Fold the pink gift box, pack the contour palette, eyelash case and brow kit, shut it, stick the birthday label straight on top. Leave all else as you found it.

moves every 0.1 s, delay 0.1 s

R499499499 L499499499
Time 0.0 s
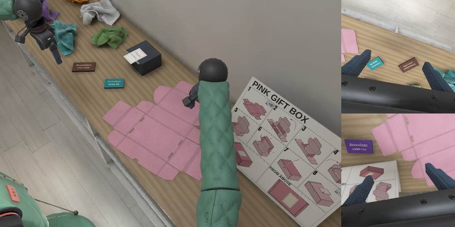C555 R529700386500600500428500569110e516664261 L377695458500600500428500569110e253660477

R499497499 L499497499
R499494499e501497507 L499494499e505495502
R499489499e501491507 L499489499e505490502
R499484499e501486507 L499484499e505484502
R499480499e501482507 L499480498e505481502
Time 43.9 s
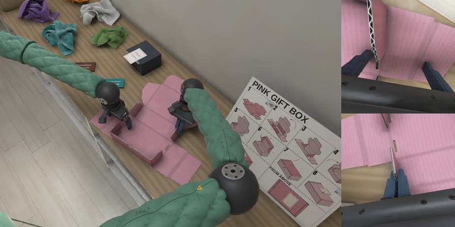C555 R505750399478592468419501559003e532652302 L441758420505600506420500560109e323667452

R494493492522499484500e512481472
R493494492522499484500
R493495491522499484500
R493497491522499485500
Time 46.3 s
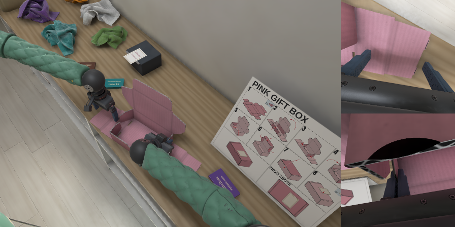C555 R498748389543569558419500559003e543654268 L425754427504600498419505559110e306663453

L500511499
L501503498
L505502495
L509501492
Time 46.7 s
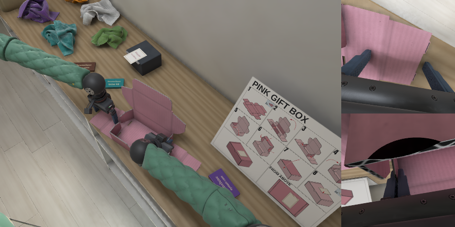C555 R498748389543569558419500559003e543653268 L425758427503600498419504559110e305666452

L509501493
L505500496
L502497497
L502493497498500497500
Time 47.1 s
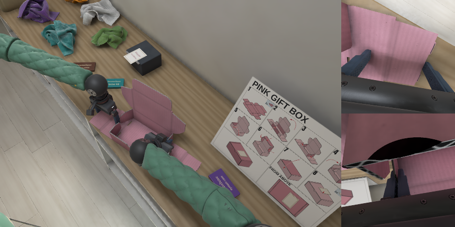C555 R498748389543569558419500559003e543653268 L427758425502600498419503558110e308666453

L503485497495500493500
L504477497494500491500
L507474494495500492500
L511473491497501495500
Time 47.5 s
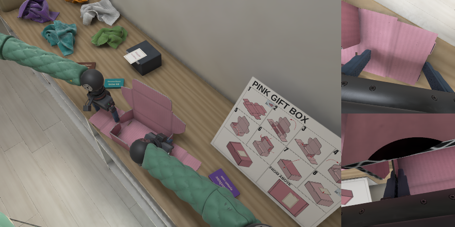C555 R498748389543569558419500559003e543653268 L427752425510599492419513558110e303665452

L516475488498501497500
L523476484498500496500
L530480479497500495500e523500502
L534487476496499494500e527504501
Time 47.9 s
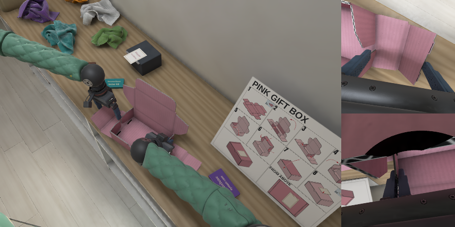C555 R498748389543570557420500560003e543653268 L433743421512599491420515558110e305663453

L533498476494499491500e519511500
L528501479492500488500
L520507484492500488500
L515512487493500490500
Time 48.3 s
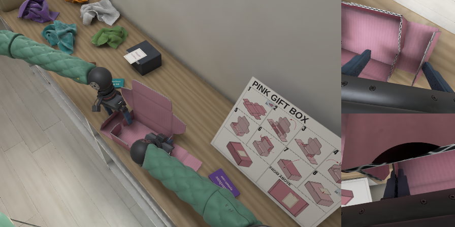C555 R498748389543569558419500559003e543654268 L446742412523596483423529556110e313665453

L510515491496500494500
L507515494
L504513496
L502510498
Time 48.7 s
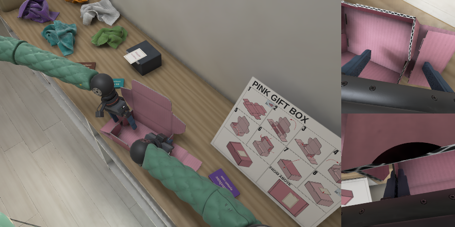C555 R498748389543569558419500559003e543654268 L450748408530593478425537555109e314672452

L500505499
hold
hold
L496488502
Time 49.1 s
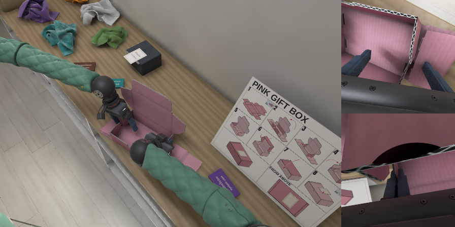C555 R498748389543569558419500559003e543654268 L451750408530593478425537555109e315673452

L491477505500499500500
L485476510503498504500
L480486513506499509500
L477500516507500511500e504487502
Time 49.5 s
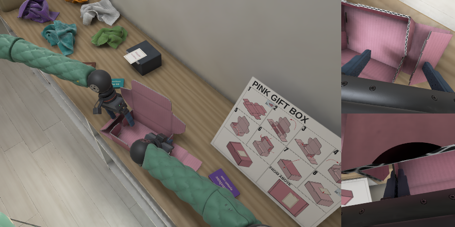C555 R498748389543569558419500559003e543654268 L447743411526595481423532554110e312669452

L478513515506500509500e501494501
L485526512e502505499
L494532508
L499524503
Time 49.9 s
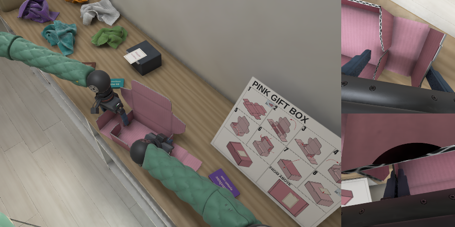C555 R498748389543569558419500559003e543654268 L440750417517598488420521556110e311666453

L500513500
L501505499
L501505498
L504503496
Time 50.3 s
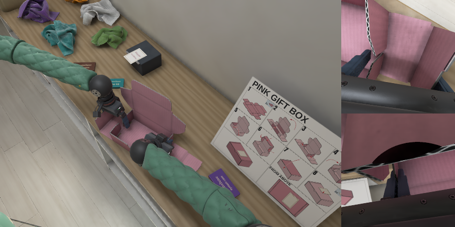C555 R498748389543569558419500559003e543654268 L440756417517598488420520556110e312669452

L508502493
L508493493498501497500
L505483495497501495500
L505475496496500494500
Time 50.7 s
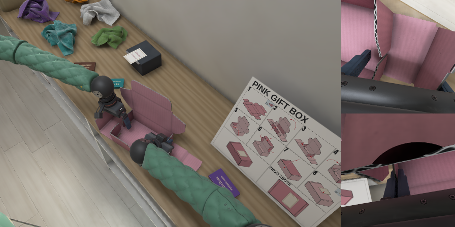C555 R498748389543569558419500559003e543654268 L442754416517598488420521556110e314670452

L507473494496500495500
L510473492497500495500
L512474491497501494500
L506482495497501494500
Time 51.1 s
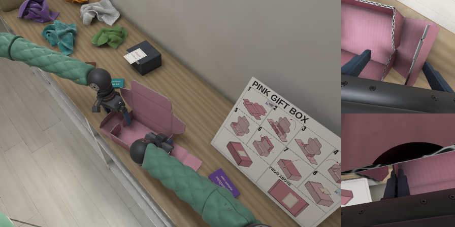C555 R498748389543569558419500559003e543654268 L444744414522596484421527555110e312667453

L496492502496500495500
L487508508496500495500e481508497
L485521509496501496500e482510497
L491527503
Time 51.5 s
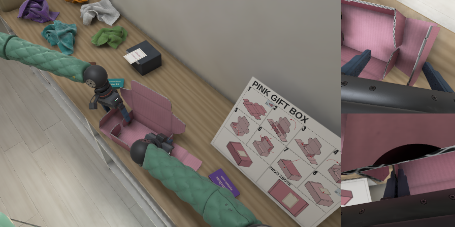C555 R498748389543569559419500559003e543654268 L442744416529593479424536554110e306668452

L502522496
L511504490499500500500
L515486488500500500500
L515477488503499497500
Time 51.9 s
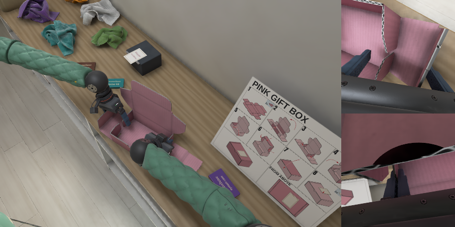C555 R498748389543569558420500559003e543654268 L443750415529593477424537553110e306672451

L516477487506497494500
L515481488510495491500
L515483488513494489500
L514487488514493488500
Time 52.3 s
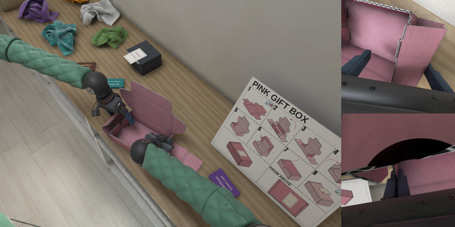C555 R498748389543569558419500559003e543654268 L449741410537592489424537554110e309669452

L514489489513493488500
L513492490512493488500
L511494492510494490500
L507496494507496493500
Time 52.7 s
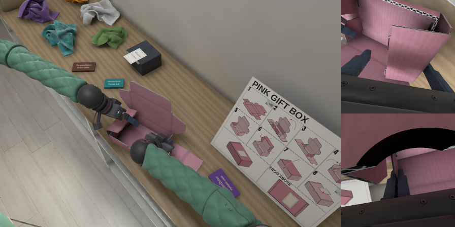C555 R498748389543569558419500559003e543654268 L455738406552585510425539553110e312672452

L503498497
hold
L499499499500500499500
hold
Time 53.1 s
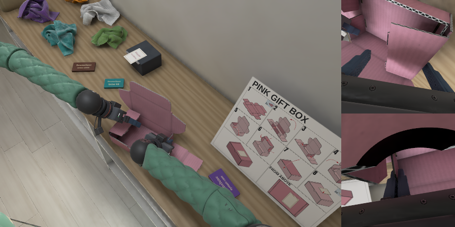C555 R498748389543569558419500559003e543654268 L456737405555582515425540553110e314675451

hold
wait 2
L500500499
hold
hold
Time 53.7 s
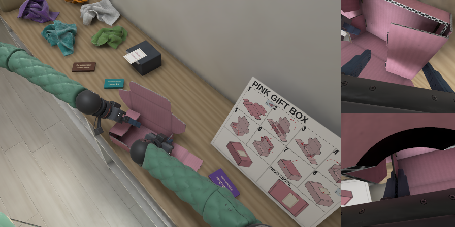C555 R498748389543569558419500559003e543654268 L456737405555582515425541553110e314675451

L500499499
hold
hold
hold
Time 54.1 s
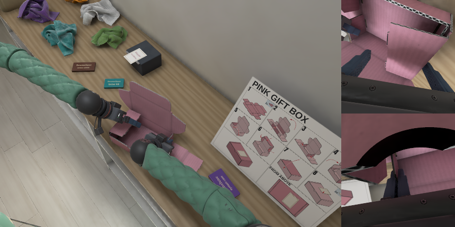C555 R498748389543569558419500559003e543654268 L456737405555582515425540553110e314675451

L498496498499498494500
L496494498497496489500
L494493498497495486500e478514495
L495493498497495487466e480516494
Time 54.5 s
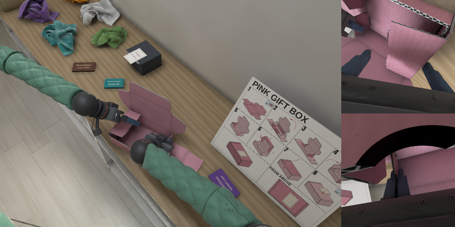C555 R498748389543569559419500559003e543654268 L456736405562577516428549549110e309678450

L492499501498496491500e481512495
L489506505e483506497
L492505505e491501499
L498502501500501500488e500502499
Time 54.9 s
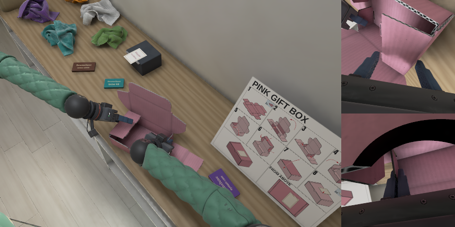C555 R498748389543569558419500559003e543654268 L452737406569570517431557544076e301682448

L500503500502500504500e509498502
L501506499505500507500
L500508499506500508500
L499509499506500509494
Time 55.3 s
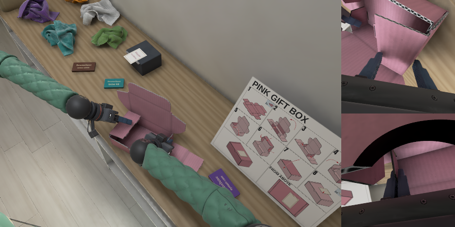C555 R498748389543569558419500559003e543654268 L452739406564574520428550547064e303681449

L498510500507500510500
L499513500507500511492
L499512500507500511500
L500509500506500510500
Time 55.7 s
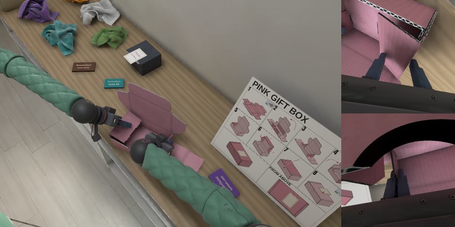C555 R498748389543569558419500559003e543654268 L451744407553580528421535551051e311680450

L498508500505500509500
L498507500505500508490
L496508501506500509500
L496510501506500509490
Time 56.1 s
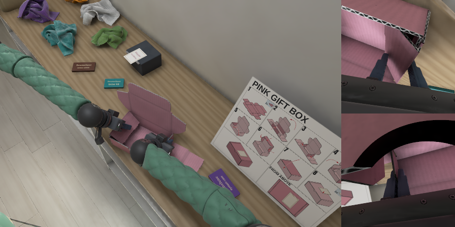C555 R498748389543569558419500559003e543654268 L450747407542584535418519553041e319679450

L496510502505500507500
L496511502504500506490
L494512504504500507489
L494515504504500507490
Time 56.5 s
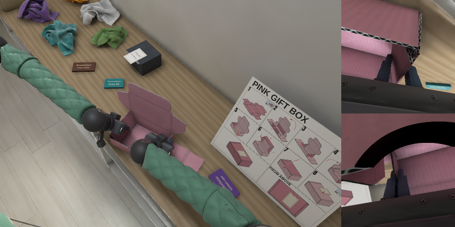C555 R498748389543569558419500559003e543654268 L449751408533585541416506554023e325678450

R498505499497498502500 L494512504503500507490
R499504499496497502500 L495506503502500505491
R499503499496496503500 L496501502502500504495
R499502500496497503500 L496500502502500503500
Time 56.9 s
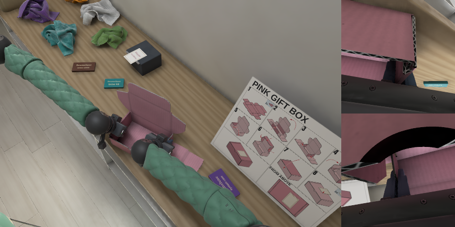C555 R498749389541570559418500557003e543653268 L447754409526585545416497554011e329678450

L497499501
L497499501501500502497
hold
hold
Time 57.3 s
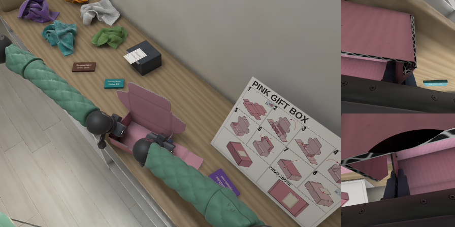C555 R498749390538572558416500555003e544652267 L447754409525586545416495555011e330677450

hold
L498499500
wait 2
L498503500
L498507500502500501500
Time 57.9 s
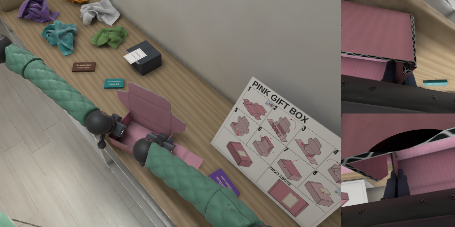C555 R498749390538572558416500555003e544652267 L447753409525586546416495555011e330677450

L498510501
R500501499498500501511 L499513501502500501510
L498513501
L498511501
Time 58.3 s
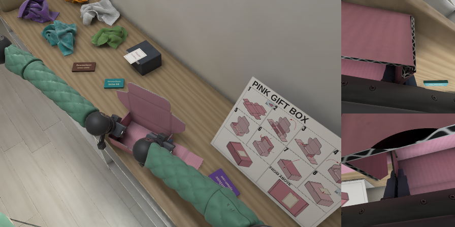C555 R498749389538572558416500555004e544652267 L447754409526585546417496555012e329678450

hold
hold
L499507502503499500490
hold
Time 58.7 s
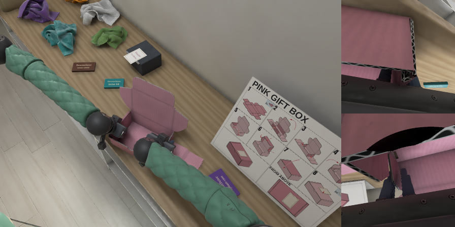C555 R498749389537573557416500555014e543651267 L446755409524586545417495555021e330678450

hold
hold
hold
L500507502
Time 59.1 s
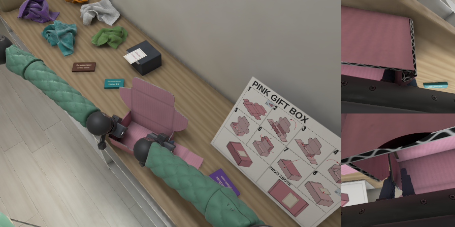C555 R498749389537573557416500555014e543651267 L446756409524586545417495555012e330678450

L500509502504500498500
L500512503505500498500
L500515503
L500518503505500498500
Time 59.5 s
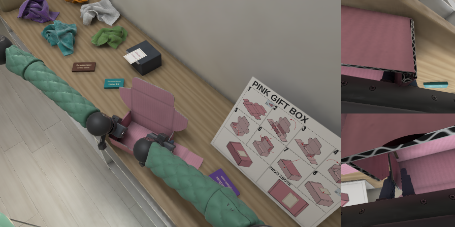C555 R498749389537573557416500555014e543651267 L447756409525586545417495555013e330678449

hold
L500517503505500499510
L500517503506500500500
L500516503507500501500
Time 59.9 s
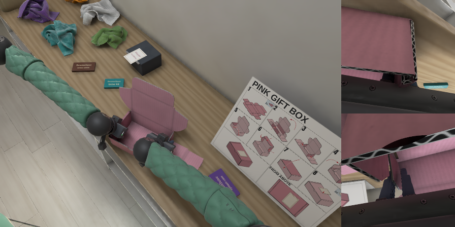C555 R498749389537573557416500555014e543652268 L447756409524586545417495555022e330678449

hold
L501515504508499499500
hold
hold
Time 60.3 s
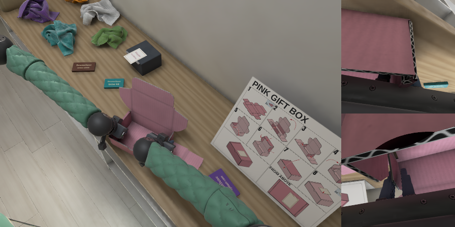C555 R498749389537573557416500555014e543652268 L446756409522586545417492556023e331678449

hold
hold
hold
R500500500
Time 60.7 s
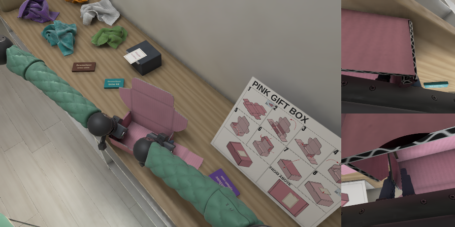C555 R498749389537573557416500555014e543652268 L446756409522586545417492556023e331678449

hold
hold
hold
hold
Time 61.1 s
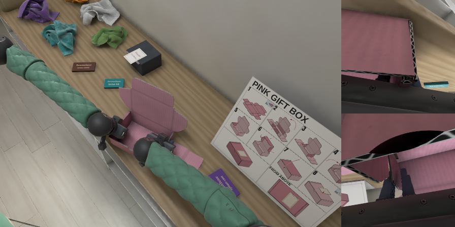C555 R498750389537573557416500555014e543652268 L446756409523586545417492556023e331678449

hold
hold
hold
R500499499 L501516503508499500507
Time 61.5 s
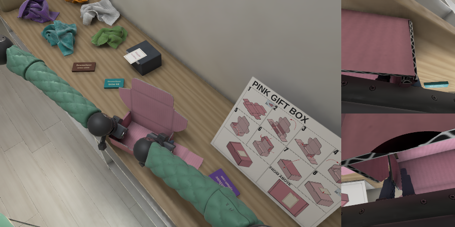C555 R498749389537573557416500555014e543652268 L446756409523586545417492556023e331678449

L501517503509499501500
L501517503509499501500
R500499500 L502518503509498501500
L502518503509498501500
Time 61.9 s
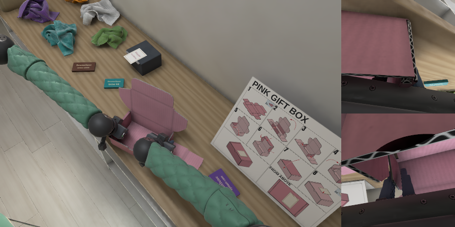C555 R498749389537573557416500555014e543652268 L446756409521586547418489556030e333678449

hold
hold
hold
hold
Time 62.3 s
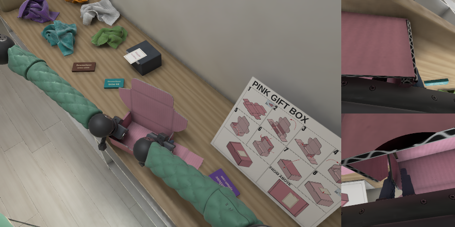C555 R498749389537573557416500555014e543652268 L446756409520586547419488557030e333678449

hold
hold
L501512502505497498496
L501506502503497497500
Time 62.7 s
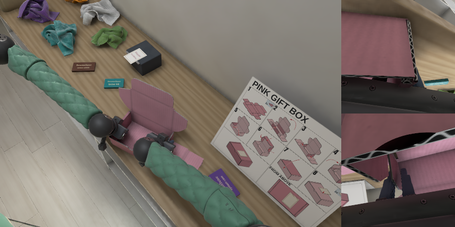C555 R498749389537573557416500555014e543652268 L446756409520586547419488557030e334678449

L500501502502497496500
L500497501501498496500
L498496501501498496500
hold
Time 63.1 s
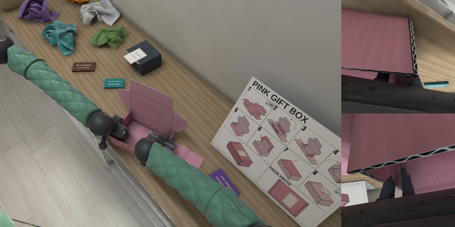C555 R499750389537573557416500555014e544652267 L447756409522587545417493555026e331678450

L498498500
L499498499
hold
hold
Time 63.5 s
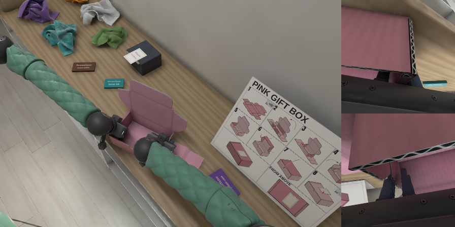C555 R498749389537573557416500555014e544651267 L446755409523585546416494554026e330678450

R496492496500498500503 L499505498499498496484
R494484492499497500500 L499509496498496493500
R492479489499497500500 L498509496499496495500
R492478491499497501500
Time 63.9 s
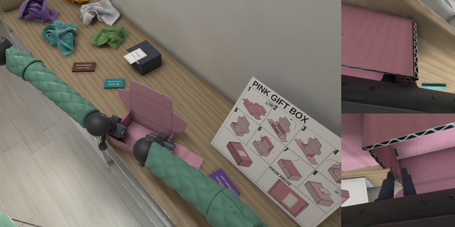C555 R497745387536574558415500552017e544649265 L447756409526585545414500551011e329679449

R494469497496498502500e500475500 L499507499502500499497e503507498
R496461505493499504483e498465509 Le503504499
R492456515491500505500
R489458521491500505500
